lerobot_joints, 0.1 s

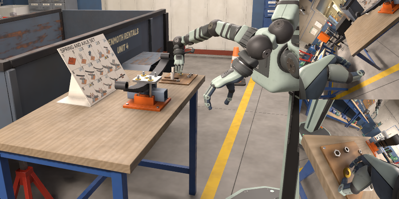R joints 125 73 -11 42 -26 -89 -115, 319 -621 806, 0 2 -100, 25 97 2, 22, tips 13 15 90, 13 63 92, 5 36 62, -8 34 55. L joints 168 10 -44 116 -36 -22 -37, 433 379 999, 0 0 -100, -97 25 0, 40, tips 37 -22 103, 17 -75 105, 6 -75 107, -11 -74 102. Torso joints 633. Base. Camera 791 1357 1388, -13 -93 -34, -99 15 -3
{"right_j1.pos": 124.8, "right_j2.pos": 73.3, "right_j3.pos": -11.0, "right_j4.pos": 42.1, "right_j5.pos": -26.5, "right_j6.pos": -89.4, "right_j7.pos": -115.0, "right_grip.pos": 27, "right_thumb_x.pos": 13.3, "right_thumb_y.pos": 15.4, "right_thumb_z.pos": 90.3, "right_index_x.pos": 13.4, "right_index_y.pos": 63.4, "right_index_z.pos": 91.8, "right_middle_x.pos": 5.3, "right_middle_y.pos": 36.4, "right_middle_z.pos": 61.9, "right_ring_x.pos": -8.1, "right_ring_y.pos": 34.0, "right_ring_z.pos": 55.4, "left_j1.pos": 167.6, "left_j2.pos": 9.8, "left_j3.pos": -44.1, "left_j4.pos": 116.2, "left_j5.pos": -36.2, "left_j6.pos": -22.2, "left_j7.pos": -37.3, "left_grip.pos": 50, "left_thumb_x.pos": 36.6, "left_thumb_y.pos": -22.0, "left_thumb_z.pos": 103.0, "left_index_x.pos": 16.6, "left_index_y.pos": -74.8, "left_index_z.pos": 105.2, "left_middle_x.pos": 5.7, "left_middle_y.pos": -74.5, "left_middle_z.pos": 106.8, "left_ring_x.pos": -11.3, "left_ring_y.pos": -74.1, "left_ring_z.pos": 102.5, "t1.pos": 632.9, "forward.pos": 0.0, "left.pos": 0.0, "turn_left.pos": 0.0}

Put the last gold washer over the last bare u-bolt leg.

{"right_j1.pos": 124.8, "right_j2.pos": 73.3, "right_j3.pos": -11.0, "right_j4.pos": 42.1, "right_j5.pos": -26.5, "right_j6.pos": -89.4, "right_j7.pos": -115.0, "right_grip.pos": 18, "right_thumb_x.pos": 14.3, "right_thumb_y.pos": 19.9, "right_thumb_z.pos": 90.3, "right_index_x.pos": 14.4, "right_index_y.pos": 58.9, "right_index_z.pos": 91.8, "right_middle_x.pos": 5.3, "right_middle_y.pos": 36.6, "right_middle_z.pos": 61.8, "right_ring_x.pos": -8.1, "right_ring_y.pos": 33.8, "right_ring_z.pos": 54.8, "left_j1.pos": 167.6, "left_j2.pos": 9.8, "left_j3.pos": -44.1, "left_j4.pos": 116.2, "left_j5.pos": -36.2, "left_j6.pos": -22.2, "left_j7.pos": -37.3, "left_grip.pos": 50, "left_thumb_x.pos": 36.7, "left_thumb_y.pos": -21.9, "left_thumb_z.pos": 102.9, "left_index_x.pos": 16.2, "left_index_y.pos": -74.0, "left_index_z.pos": 105.1, "left_middle_x.pos": 6.0, "left_middle_y.pos": -73.6, "left_middle_z.pos": 106.6, "left_ring_x.pos": -11.2, "left_ring_y.pos": -74.7, "left_ring_z.pos": 102.5, "t1.pos": 632.9, "forward.pos": -0.3, "left.pos": 0.0, "turn_left.pos": 0.0}
